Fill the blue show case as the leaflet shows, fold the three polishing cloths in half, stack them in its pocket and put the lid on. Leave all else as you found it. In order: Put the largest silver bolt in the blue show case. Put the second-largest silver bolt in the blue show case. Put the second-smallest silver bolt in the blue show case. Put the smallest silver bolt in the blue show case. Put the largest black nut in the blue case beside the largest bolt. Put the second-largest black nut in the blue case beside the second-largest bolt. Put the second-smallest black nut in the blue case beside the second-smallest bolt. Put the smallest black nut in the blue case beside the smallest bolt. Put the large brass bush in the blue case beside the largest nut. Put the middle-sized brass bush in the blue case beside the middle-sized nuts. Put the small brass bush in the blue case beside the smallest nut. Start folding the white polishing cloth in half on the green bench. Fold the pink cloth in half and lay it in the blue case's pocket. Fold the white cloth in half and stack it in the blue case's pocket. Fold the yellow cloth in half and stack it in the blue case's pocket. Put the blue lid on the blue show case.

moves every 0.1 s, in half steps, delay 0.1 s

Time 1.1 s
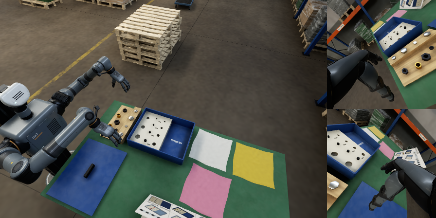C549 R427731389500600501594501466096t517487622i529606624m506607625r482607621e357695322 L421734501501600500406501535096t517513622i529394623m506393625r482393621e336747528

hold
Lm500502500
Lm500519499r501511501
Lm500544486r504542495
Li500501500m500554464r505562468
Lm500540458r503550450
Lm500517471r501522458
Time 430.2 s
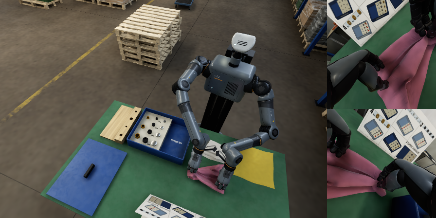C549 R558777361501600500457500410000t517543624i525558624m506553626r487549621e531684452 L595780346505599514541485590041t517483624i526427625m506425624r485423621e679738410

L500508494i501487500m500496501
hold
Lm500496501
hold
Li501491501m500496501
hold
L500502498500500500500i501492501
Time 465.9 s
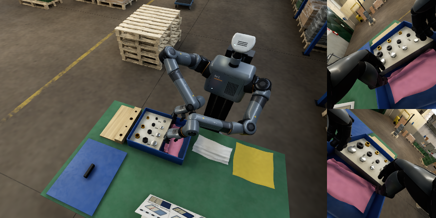C549 R533748439501600500404501526023t517527624i525566624m506566624r486566621e510651487 L521747399499600500596501472022t517472623i525434624m506434624r486434621e630716402

Rt500498500i500502500m500502500r500502500 L500498500t500501500i500498500m500498500r500498500
R506498498500498500500t500492500i501507500m500508500r499508500 L508496496500496500500t500507500i501493500m500493500r499493500
R514498496500494500500t500489500i501510500m500511500r499511500 L522496490500492500500t500511500i501489500m500489500r499489500
R522496492500490500500 L536496482500490500500
R528494486500486500500 L546494478500488500500
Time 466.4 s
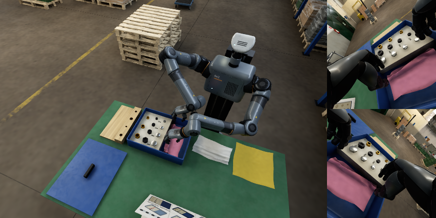C549 R535748438501600500403501523040t517519624i526575624m506575625r485575621e510651486 L524747397499600500597501476039t517480624i526426624m506426624r485425621e633717401

R534492482500484500500 L558492476500484500500
R538490482500480500500 L568492474500480500500t500501500
R542492478500476502500 L578492468500476500500
R544494474500472500500e526488472 L586492466502472500500
R540496472500470500500 L586498468502470498500
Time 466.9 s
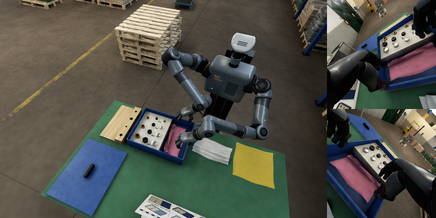C549 R545746433500600500400500504045t517516624i526577624m506577624r485578621e514650480 L542744389499600500600501495045t517484623i526423624m506423624r485423621e650722398

R534500470500470500500 L582502470500470498500
R528504470498468500500 L576504474500468498500
R524506470498468500500 L572506478500468498500
R524508470500468500500 L570508480500468500500
R522508468500468500500 L570508482500468500500
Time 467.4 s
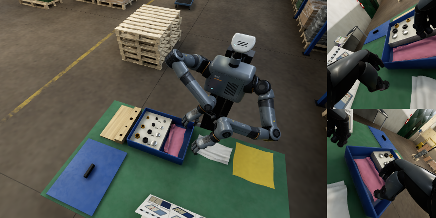C549 R554747424500600500403500474045t517516624i526577624m506577624r485578621e519649475 L564745382499600500597501525045t517484623i526423624m506423624r485423621e671726399

R524508466500468500500 L570508484500468498500
R524510466500470500500 L568510486502468498500
R522512466500470498500 L566512488502470498500
R522514466500468498500 L566514492500470498500
R524518470498468500500 L564520498500468500500
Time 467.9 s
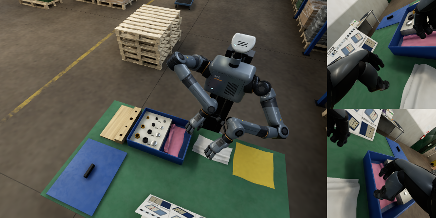C549 R560750415501600501416501446045t517516624i526577624m506577624r485578621e521650471 L583748377499600500584501554045t517484623i526423624m506423624r485423621e687729405

R524524472498468500500 L562524502500468500500
R524530476500468500500 L560530508500468498500e550504534
R524534480500470500500 L558534512500470498500
R522534482498472500500 L552534514500472498500
R520532484500474500500 L546532516500474498500
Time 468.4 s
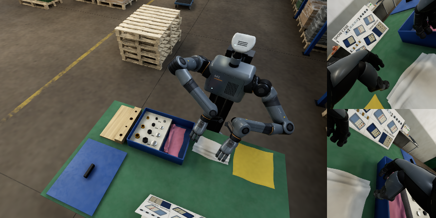C549 R567757408500600501436501423045t517516624i526577624m506578624r485578621e524654466 L600756379499600500565501576045t517484623i526423624m506423624r485423621e702731415

R518528486500478500500 L538530514500478500500
R516524488498482498500 L532524512500482500500
R512518490498486498500 L524518510500486498500
R510512492500490500500 L518514508500490498500
R506508496500494500500 L510508504500494500500
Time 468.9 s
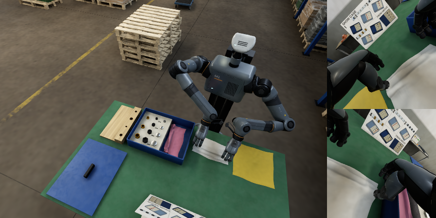C549 R571764404500600500451500413045t517516624i526577624m506578624r485578621e525659462 L609762382499600500549501587045t517484623i526423624m506423624r485423621e709733424

hold
hold
R498504498504500498500 L500504500504498496500
R498508496508500496500 L500510500508498494500
R498512496512500494500 L500514500512498494500
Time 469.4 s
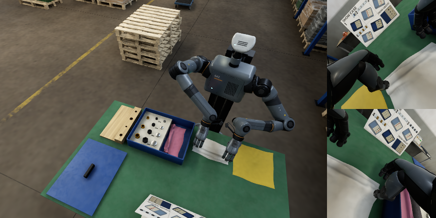C549 R572765404501600502452503412045t517516624i526577624m506578624r485578621e525660461 L610764383500600502547498588045t517484623i526423624m506423624r485423621e709734424

R500514496514500492500 L500514500514498492500
R500514494516500492500 L500514500516498492500
R500514494516498490500 L500516500518498492500
R498516494518498490500 L500516500518498492500
R498518492518500490500 L500518500518496490500
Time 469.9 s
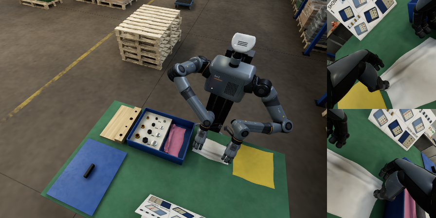C549 R572769403509598517454519413045t517516624i526577624m506578624r485578621e523664461 L611768383507598517545482588045t517484623i526423624m506423624r485423621e705735421

R500518494516500490500 L500518500518496490500
R500518494516500490500 L500520500516498492500
R500522496514500492500 L502522500514498492500
R500524498510500494500 L502524502512498494500
R500522500506500496500 L502522502
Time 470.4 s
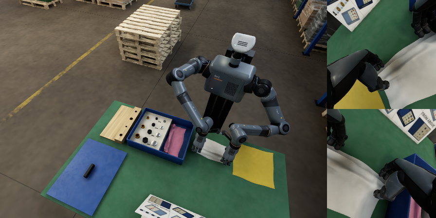C549 R572775402517593532456536418045t517516624i526577624m506578624r485578621e522671460 L611774384515594532540465584045t517484623i526423624m506423624r485423621e699736418

R500520502 L500520502
R500516502 L502516502
R500510502 L502512502
L500506502
hold
